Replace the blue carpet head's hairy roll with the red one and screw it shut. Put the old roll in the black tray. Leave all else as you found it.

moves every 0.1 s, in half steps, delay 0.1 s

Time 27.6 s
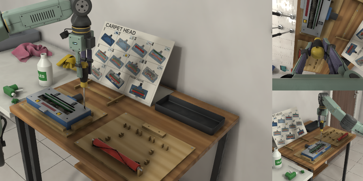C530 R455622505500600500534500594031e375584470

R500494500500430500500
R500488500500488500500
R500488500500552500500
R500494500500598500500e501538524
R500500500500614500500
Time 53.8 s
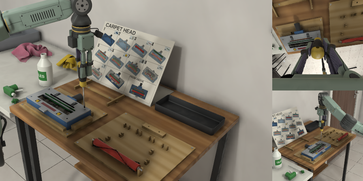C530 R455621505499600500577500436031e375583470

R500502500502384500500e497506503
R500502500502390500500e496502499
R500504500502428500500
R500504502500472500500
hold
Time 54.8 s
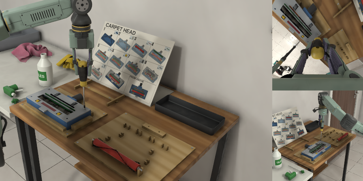C530 R455620505500600500599500515031e375583470

R494480508500550500500
R485482516500594500500
R471486527500614500500
R457490536500614500500
R445492547500614500500
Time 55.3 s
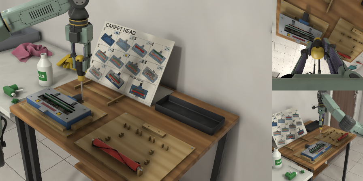C530 R452616508500600500592500460031e375587472

R440494552500612500500
R435496558500610500500e484520504
R434498560500608502500e485504495
R432500561502604502500e486498493
R430500561502606500500e486498493
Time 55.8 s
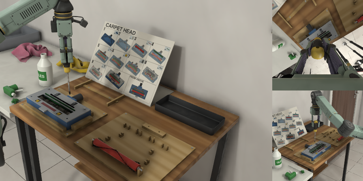C530 R435614523500600499514499401031e371594474

R431504559500606500500e491500496
R435506558500610502500e498500498
R440508552502610502500e498504500
R447510547502614500500e501506504
R457512538502616500500e500496498
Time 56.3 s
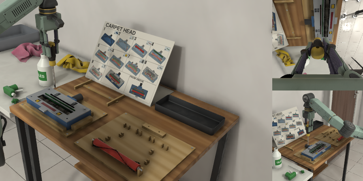C530 R418615538500600499424500434031e370594473

R471514527502614502500e499492496
R483512516502608502500e498500498
R493514506500586500500e495510503
R498512500500560500500e495510503
R502506500500528500500e498504500
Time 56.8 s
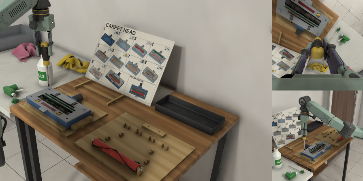C530 R410619544500600500403500526031e369595473

R502500500500508500500
hold
hold
R500504500
R498510500500498500500
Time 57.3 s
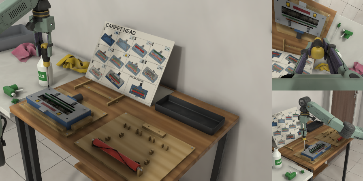C530 R411620544500600500407500538031e369595473

R498512500500488500500
R500510500500472500500
R502504500500436500500
R500504500500400500500
R500504500500384498500
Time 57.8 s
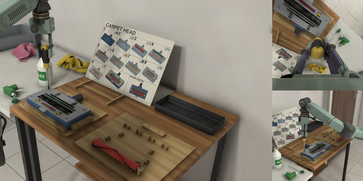C530 R410622544500600501400500505031e368596473

R500504500500380498500
R502504502498378498500
R502504502500378498500
R502504500500382498500
R502502500500380498500
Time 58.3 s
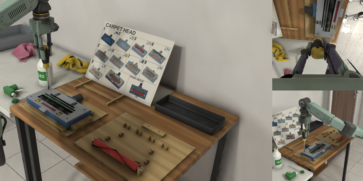C530 R410622544499600500450500413031e368593472

R502502500500380498500
R502502500500380498500
R502502500502378498500
R500502502502382498500
R500502502500380498500
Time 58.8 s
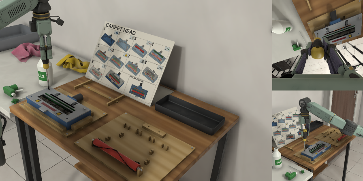C530 R410622544499600500555501417031e368590470

R500502502500378498500
R502502500502380500500
R502502500502384500500
R500502502502382500500
R500502502500378500500e501494496
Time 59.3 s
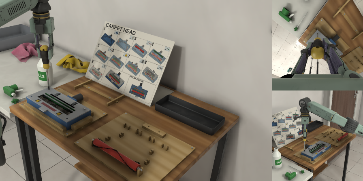C530 R410622544500600500597500524031e369585468

R500502502502382500500e496502501
R500502500502380500500
R500502500502382500500e496502499
R500502502500378500500
R500502502500382500500e502496500
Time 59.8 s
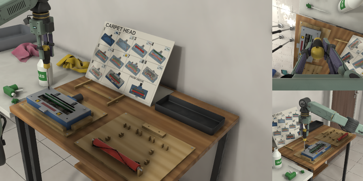C530 R410622544500600500533500594031e368585468

R500502500500382500500e497506503
R500502500500380500500
R500502500500386500500
R500494500500432500500
R500488500500480500500
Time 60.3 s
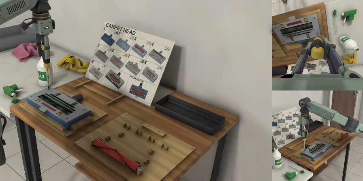C530 R410622544500600500436500577031e369584468

R500486500
R502494500500502500500
hold
hold
R498500500500550500500
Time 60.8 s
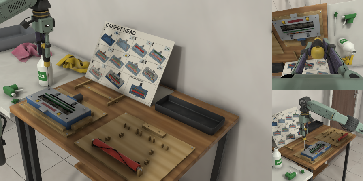C530 R411620544500600500434500575031e370583468

R498498500500600500500
R498500500500614500500
R502500500500616500500
R500500500500614500500
R500498500500614502500
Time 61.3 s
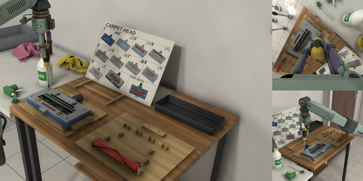C530 R411620544500600500516500599031e369586469

R500498500500616500500
R500500500500614500500
R500500500500616500500
R500500500500614500500
R500500500500614500500
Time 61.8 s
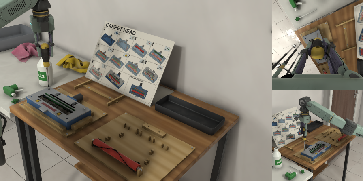C530 R411620544500600500594500533031e369590471

R500500500500612500500
R500500500500614500500
R500500500500616500500
R500500500500616500500
R500500500500612500500
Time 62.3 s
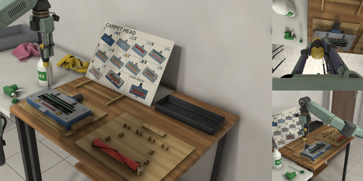C530 R410620544500600500568500427031e368593472

R500500500500612500500
R500498500500614500500e502500500
R502498500500614500500
R500500500500616500500
R500500500500614500500
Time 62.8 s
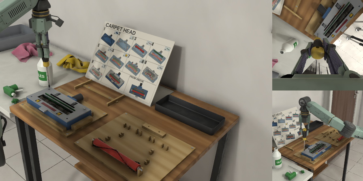C530 R411620544500600500480500402031e369594472

R500500500500610500500
R500500500500592500500
R500500500500566500500
R500500500500534500500
hold
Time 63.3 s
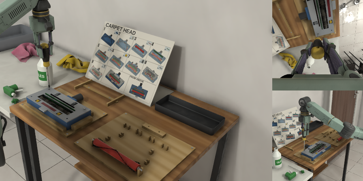C530 R410620544500600500416500446031e369596473

hold
R498500498500500500500e497490495
R496502499e494486493
R496502499e494488493
R498506500500498500500e497492495
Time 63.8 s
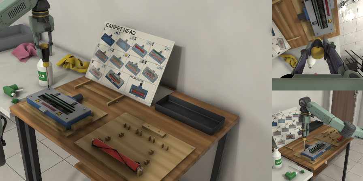C530 R410620544500600500414500448031e368594472

R500508500500488500500e497496497
R500508500500472500500
R500504498500438500500
R500502500498404500500
R500502500498386500500
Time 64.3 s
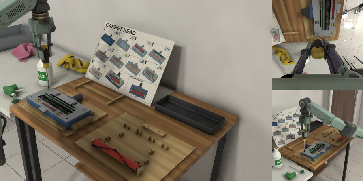C530 R410622544500600500445500417031e367592471

R500502500498380500500
R502502498500380500500
R502502500500384500500
R502502500500384500500
R500502500500380500500e500496498
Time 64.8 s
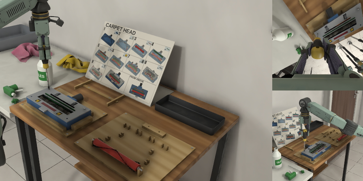C530 R410622544500600500539500408031e367590470

R500502500500382500500
R500502500500382500500
R500502500500384500500
R500502500500382500500
R500502500500380500500
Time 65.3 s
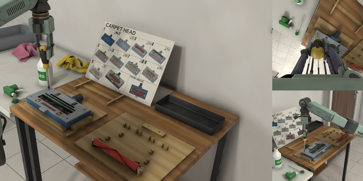C530 R410622544500600500600500492031e368587469

R500502500500380500500
R500502500500382500500e498506502
R500502500498382500500
R500502502498384500500e502500502
R500502500500380500500e499506504
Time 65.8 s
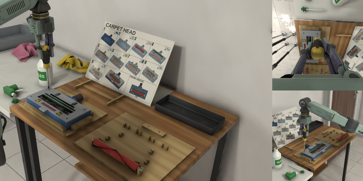C530 R410622544500600500553500585031e368585468

R500502500500380500500
R498502500498380500500
R500502500498382500500e500502502
R500502498498388502500
R500494500498434500500e505502503
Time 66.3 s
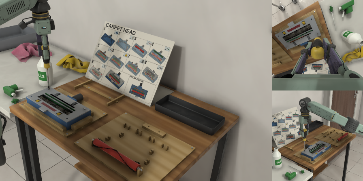C530 R410622544500600501449499586031e368585468

R498488498498488500500
R500488500498550500500
R502494500500596500500
R502498500500614500500
R500500500500614500500
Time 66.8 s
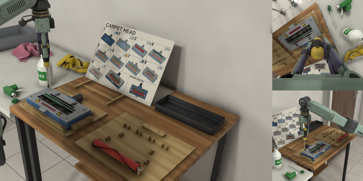C530 R410620544500600500475500597031e369586469

R500498500500616500500
R500500500500616500500
R500500500500612500500
R500500500500616500500
R500500500500614500500
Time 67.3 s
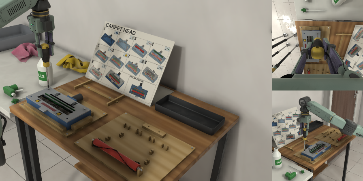C530 R410620544500600500572500570031e368590471

R500500500500614500500
R500498500500612500500
R500500500500616500500
R500500500500614500500
R500500500500616500500
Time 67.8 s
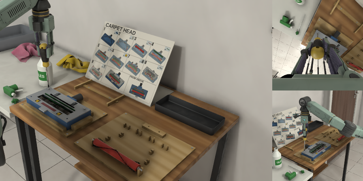C530 R410620544500600500596500471031e368592472

R500500500500614500500
R500500500500614500500
R500500500498614500500
R500500500498616500500e501494496
R500498500500614500500
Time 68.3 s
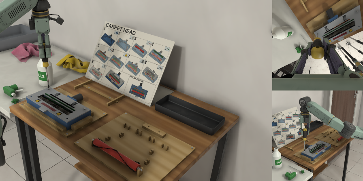C530 R410620544500600500511500401031e368594472

R500498500500614500500
R500500500500614500500
R500500500500610500500
R500500500500592500500
R500498500500566500500
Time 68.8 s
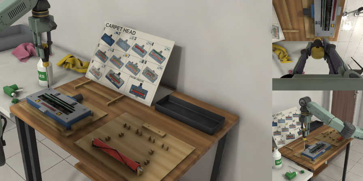C530 R410620544500600500428500431031e368595473

R502500500498534500500
hold
R500500500500502500500
hold
hold
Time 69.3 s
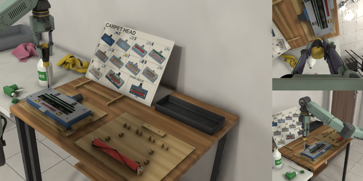C530 R410620544500600500414500449031e368596473

R498500502e499490494
R498502502e499486494
R498504502e499488494
R498506500500498500500e497492495
R498508500500488500500e495496495
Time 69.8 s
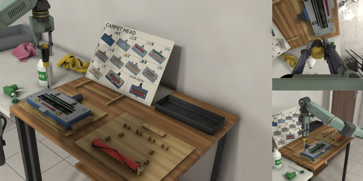C530 R410621544500600500414500449031e368594472

R500508500500472500500
R500506500500436500500
R500502500500402500500
R500502500500386500500
R502502500500382500500
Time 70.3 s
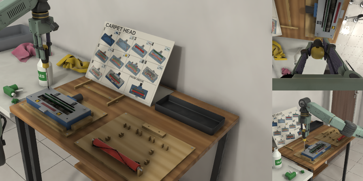C530 R410622544500600500454500411031e367592471

R502502500500382500500
R502502500500382500500
R502502500502382500500
R502502500502384500500e497496497
R500502500502380500500
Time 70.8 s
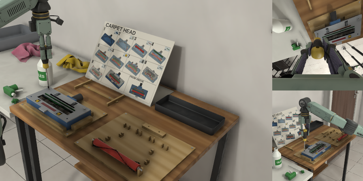C530 R410621544499600500558500419031e368589470

R500502500500382498500
R500502500500382498500
R502502500500384500500
R502502500500380500500
R502502500500380500500e501492496
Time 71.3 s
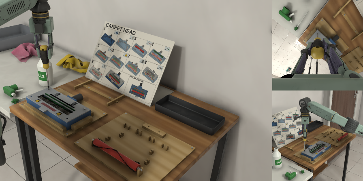C530 R410621544500600500599500514031e368586468

R500502500500384500500e497508503
R500502502500382500500
R500502502500382500500e502498500
R500502500500382500500e498508502
R500502500500384500500
